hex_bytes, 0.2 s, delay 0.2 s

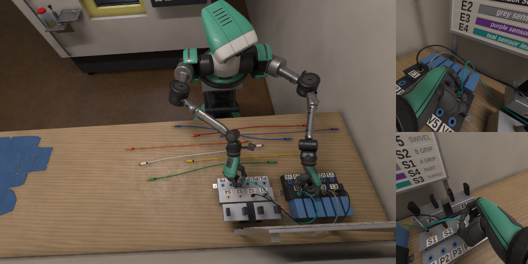R 160 862 171, 53 73 -44, -64 0 -77, 0, tips 17 39 107, 20 52 109, 6 46 63, -10 43 55, -22 42 50. L 423 904 133, -47 71 -53, -75 0 66, 13, tips 18 -27 106, 17 -66 108, 6 -44 74, -10 -40 64, -22 -39 59. Base. Camera 1003, -4 89 45, 100 5 0

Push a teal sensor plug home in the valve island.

80E84D8127C882C82AFFF800800800800800800800800800800800800800800800803808753800800800E0F800800800800800800800800800800800800800800800800800800
